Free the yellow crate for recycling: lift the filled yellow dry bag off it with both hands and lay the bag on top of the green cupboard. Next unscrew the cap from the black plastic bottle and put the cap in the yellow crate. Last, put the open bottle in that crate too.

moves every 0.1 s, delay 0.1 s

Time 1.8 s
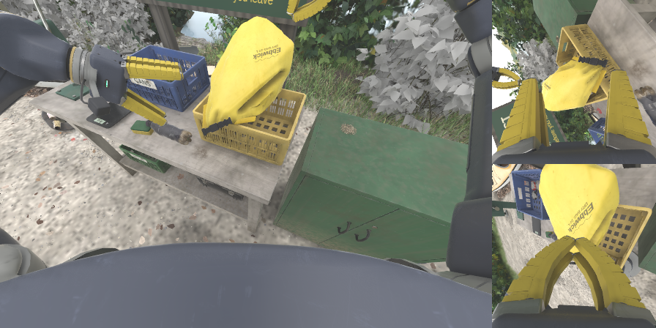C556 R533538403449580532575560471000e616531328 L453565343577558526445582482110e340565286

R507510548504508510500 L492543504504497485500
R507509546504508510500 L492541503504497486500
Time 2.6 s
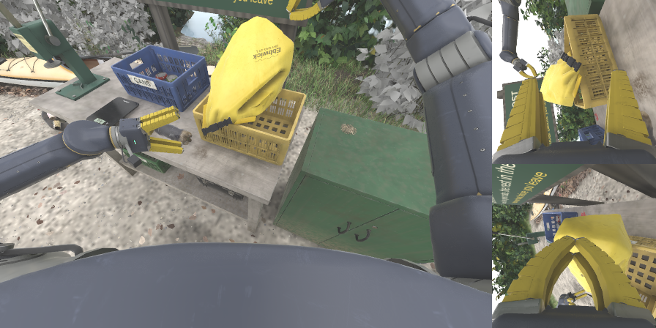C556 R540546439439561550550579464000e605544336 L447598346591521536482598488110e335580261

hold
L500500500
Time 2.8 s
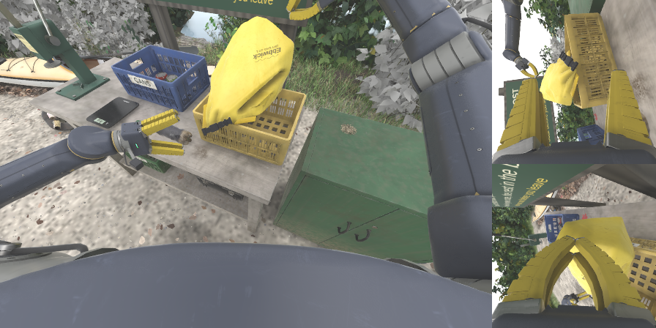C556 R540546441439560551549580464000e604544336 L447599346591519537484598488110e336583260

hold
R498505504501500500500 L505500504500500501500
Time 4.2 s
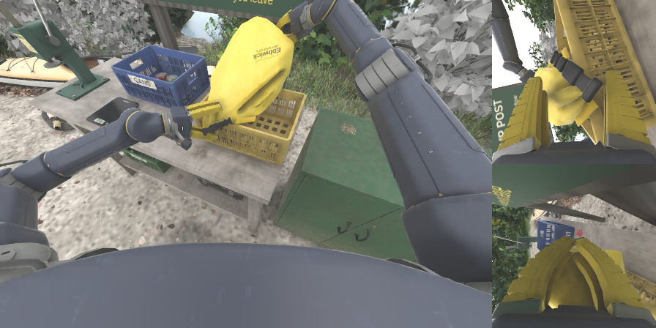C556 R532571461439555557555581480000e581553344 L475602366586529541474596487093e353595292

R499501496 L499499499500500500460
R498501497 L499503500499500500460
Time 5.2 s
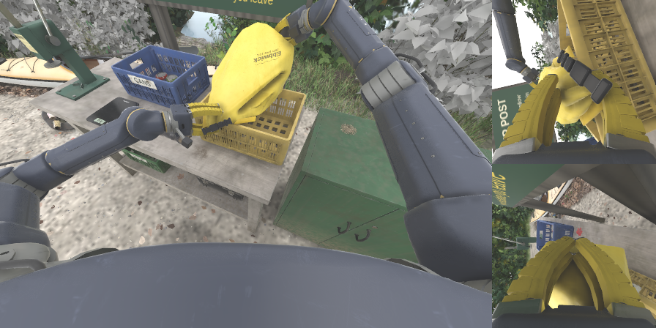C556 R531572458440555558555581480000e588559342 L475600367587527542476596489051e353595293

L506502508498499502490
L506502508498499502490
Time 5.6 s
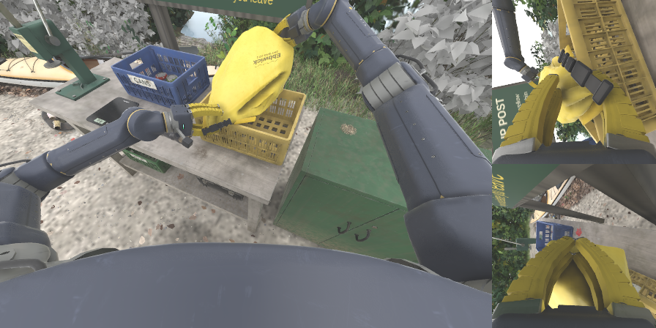C556 R531573457441556559555581479000e589559342 L475601367587527542476596487047e354596293

hold
R489500492 L506500507
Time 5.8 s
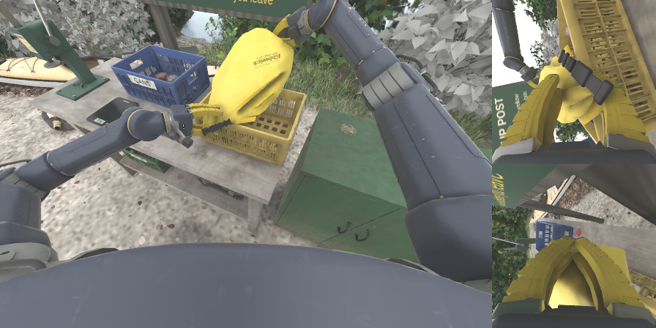C556 R531573457441556559556581479000e589560342 L475601367587527542476596487046e354596293

hold
L506499507499501502490
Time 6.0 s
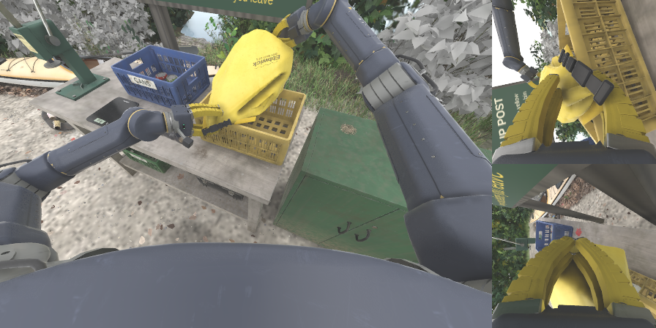C556 R531573457441556559556580480000e589560342 L475601367586527542476596487046e354596293

hold
hold
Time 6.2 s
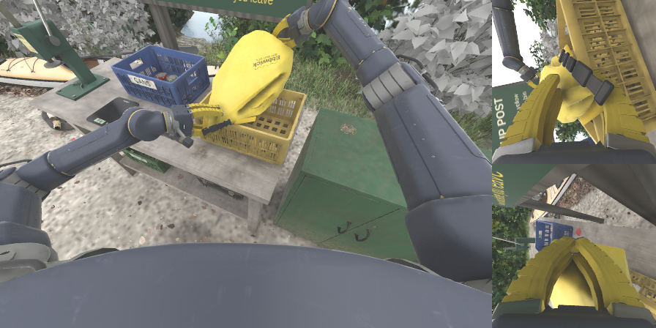C556 R531573457441556559556580480000e589560342 L475601367586527542476596487045e354596293

R493491491 L509490505
R498482489 L513480503
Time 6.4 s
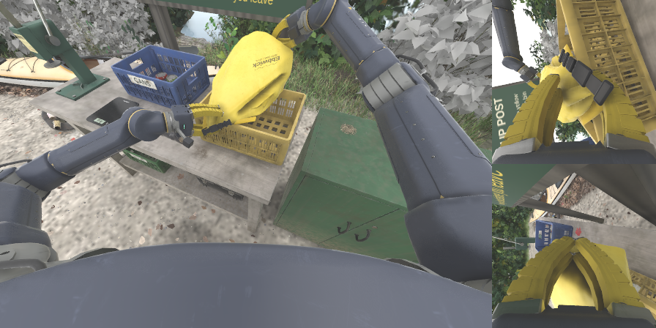C556 R531573457441556559556580480000e589560342 L475601367586528542476596487044e354596293

R505472485498499501500 L519468499
R512469481498500502500 L522464496499503501500
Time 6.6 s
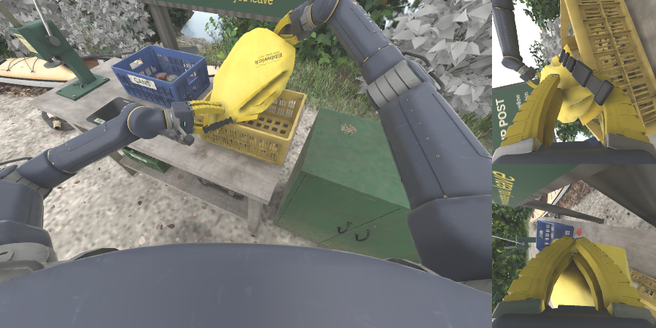C556 R532570456441556559556580481000e591558341 L477598367586528542476596487044e355596295

R521475476497502502500 L526468494498505501500
R530484473495503502500 L530475492497506501500
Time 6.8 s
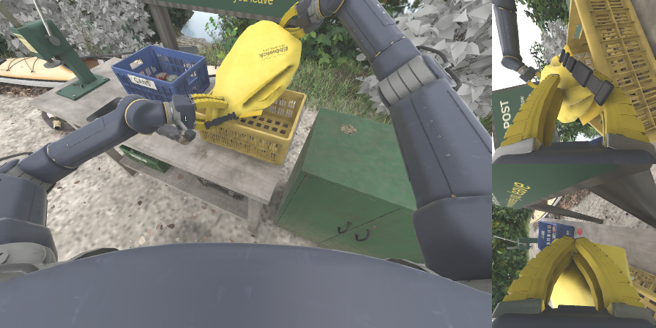C556 R538562453442556560556580479000e596555340 L481590364587529541475596486044e356594298

R533491471494504502500 L531481491497507502500
R533494470494504502500 L529484491497507502500
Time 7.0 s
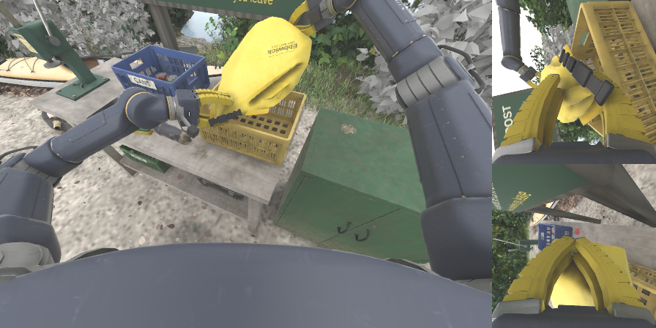C556 R547560448444557560555580475000e604554336 L486586361588529537474596485044e359593302

R532496470495505502500 L529485491497507502500
R533496471495505501500 L530485491497507502500
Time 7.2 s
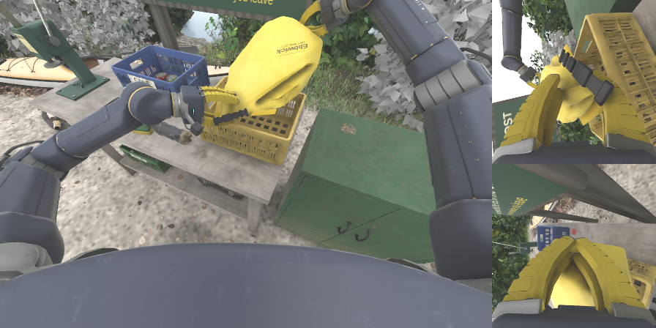C556 R555559443447559561554579471000e613554332 L491583358589531533473595485044e362592307

R531497472494504501500e530501480 L529487492497507502500
R527496474494504502500 L526488494497506501500
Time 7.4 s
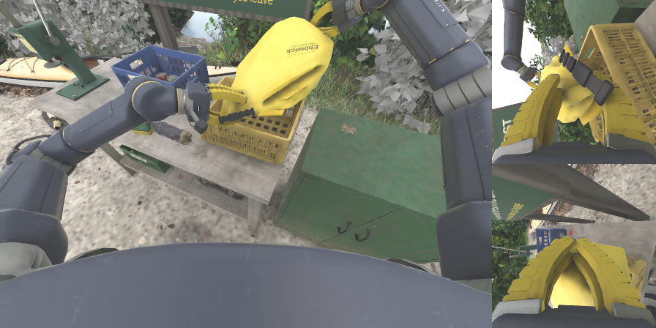C556 R564559438450560562552578467000e621554327 L497580356590532528472595484044e366592311

R518497478495503502500 L521491496498505501500
R511497483497502501500 L517493498499504502500
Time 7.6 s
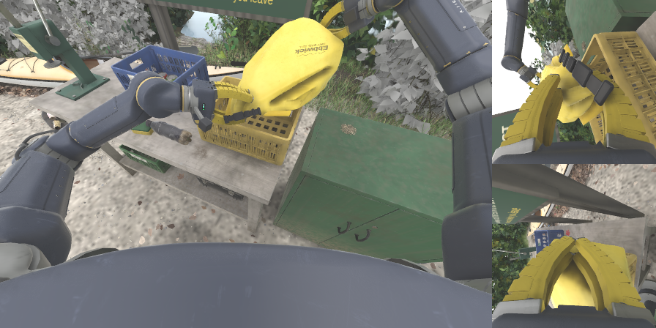C556 R571558434452561562551578463000e626555323 L501578354591532524471594483044e369591315

R501497489 L512495501
hold
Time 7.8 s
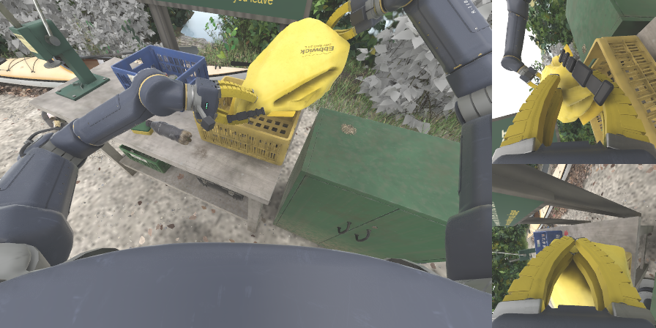C556 R575558432453562563550577461000e630555320 L503577352592533523470594483044e371590317

R491498495498499502500 L505498504499501501500
L505499504
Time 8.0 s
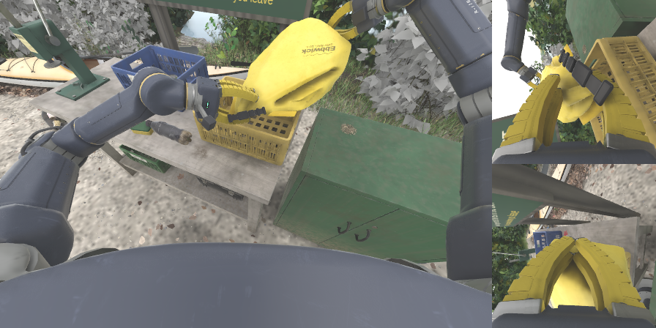C556 R575558432453562563550577461000e630554320 L503577352592533523470594483044e372590318

R493498494 L507499504
R501498491 L514500502500501501500
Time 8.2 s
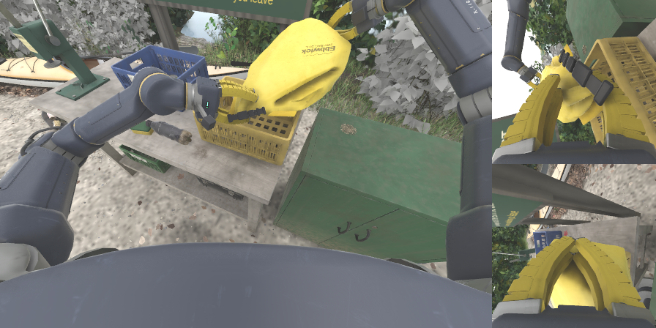C556 R575558432453562563550577461000e630555320 L503577352592533523471594483044e372590318

R512499487498500501500 L523501499500502501500
R525500483498501501500 L535503495500503501500
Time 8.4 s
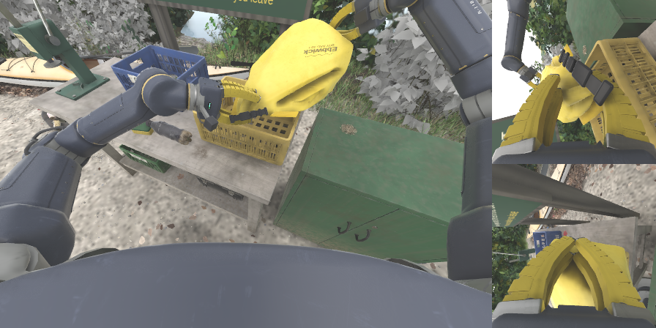C556 R578558431453562563550577461000e632555319 L505577352592533522471594483044e373591318

R535501480499501501500 L543504493500503501500
R542501477499501501500 L549505491500504500500
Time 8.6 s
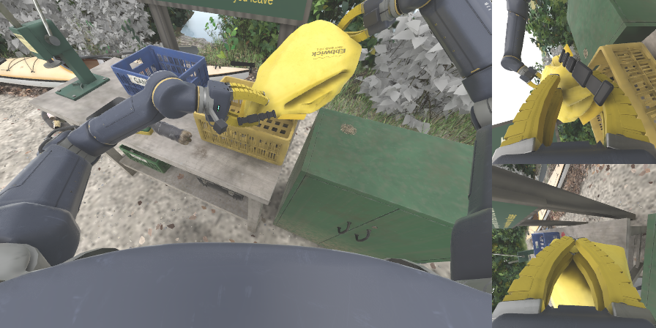C556 R585559428455563563550577460000e635555316 L512578350592532522471594484044e378593321

R546501475499502500500 L552506491500504500500
R546501475499502500500 L553506490500504500500
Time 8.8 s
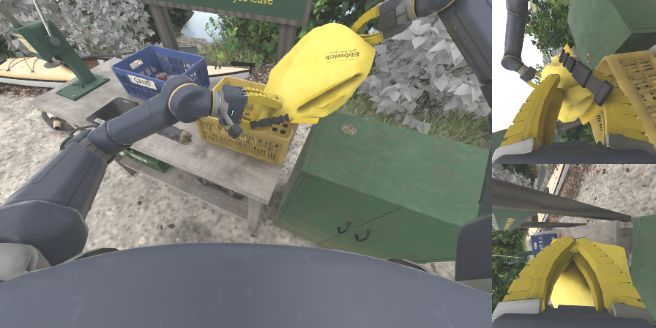C556 R596560424456563564550576459000e641555310 L522580347593531520471595484044e386596326

R547502475499502500500 L553506489500505501500
R547504474499502500500 L553509489501505501500
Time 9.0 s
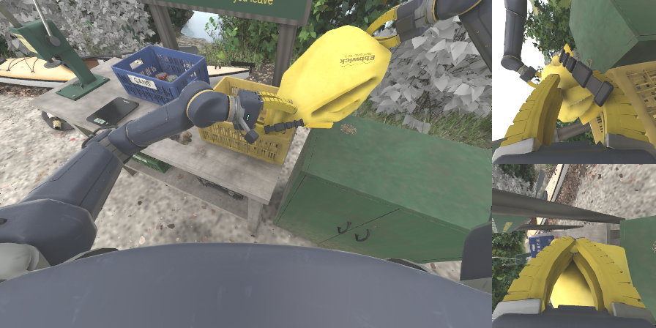C556 R607560419458563565550576459000e646555304 L532581344593530519472595485044e396599329

R546507473499502500500 L551513488501505500500
R542514470499502500500 L547521486501505500500
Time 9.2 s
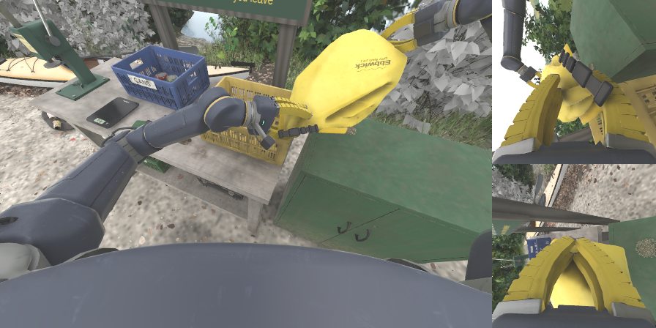C556 R619561414460563566550575458000e651556297 L542584341594530517472595487044e406602332

R537520468500503499500 L542530484501505500500
R533526466500503498500 L538538482501505499500
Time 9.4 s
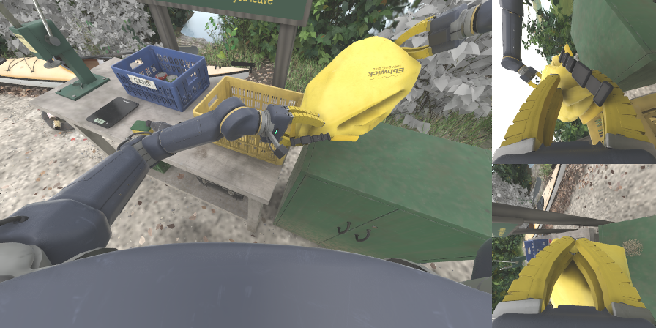C556 R627564410462564567550575457000e655557290 L548587338595528515473596488044e414607332

R530530464500503498500 L535543482502505499500
R529532464500503498500 L534545482502505499500
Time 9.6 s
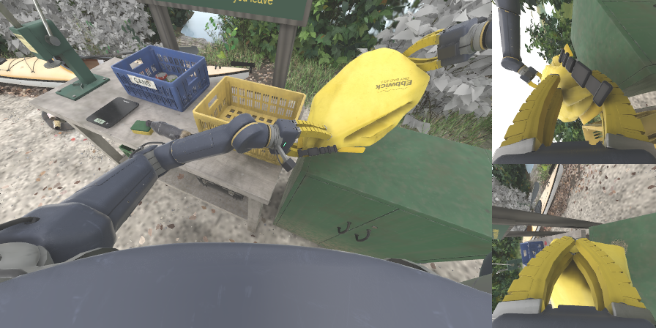C556 R635569404465564569551574457000e660558281 L555595334596526513475596490044e420615328

R528533464500503498500 L533545482502505500500
R525535467500503499500 L531546483501505500500
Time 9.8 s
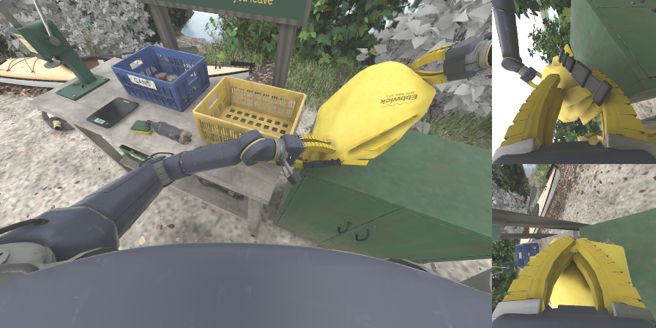C556 R644578395470564571552573456000e663560271 L563607329597523510478597493044e424622323

R521538471500502499500 L527546486501504501500
R513538479 L520542491
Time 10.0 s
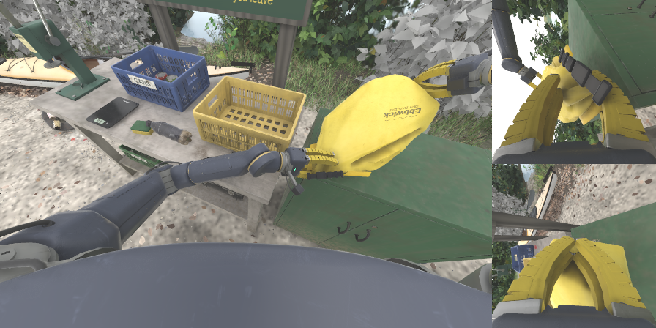C556 R649583390472564572552573456000e666560262 L567615326597521508479598495044e427628318

R505536486499501501500 L513536496500502502500
R498529492 L508528500
